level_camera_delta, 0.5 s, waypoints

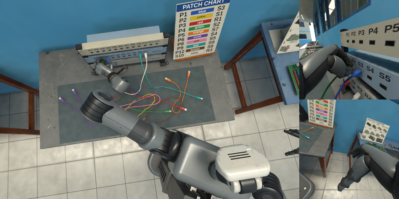R 726 972 -22, -30 95 4, 20 2 98, 96, tips 17 -13 122, 29 106 123, 6 107 125, -18 107 121. L -283 989 447, -22 66 72, 89 44 -14, 5, tips 17 -34 124, 24 -53 123, 6 -60 125, -14 -43 57. Base. Camera 1196, 0 98 21, 100 0 0

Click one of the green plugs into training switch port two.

R500500501t500500500i500500500m500500500r500500500 L501501502500500500518t500510500i502488502m500494500r500503509 B500500500
